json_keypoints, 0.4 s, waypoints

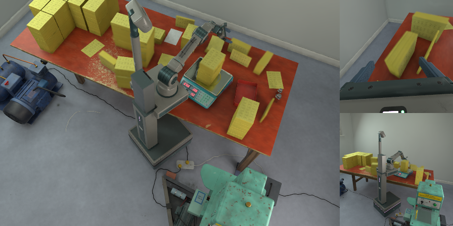R 838 113 181, 67 -49 -56, -60 -80 -2, 110. Base. Camera -645 -836 1940, 31 34 -89, 78 -62 3
{"arm": {"points": [757.8, 171.9, 247.5, 877.2, 165.0, 181.9, 799.5, 61.0, 179.8]}, "base": [0.0, 0.0, 0.000]}

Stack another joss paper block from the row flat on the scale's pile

{"arm": {"points": [801.0, 141.6, 154.8, 923.3, 135.3, 94.6, 847.8, 29.5, 92.7]}, "base": [0.1, 0.0, 0.000]}
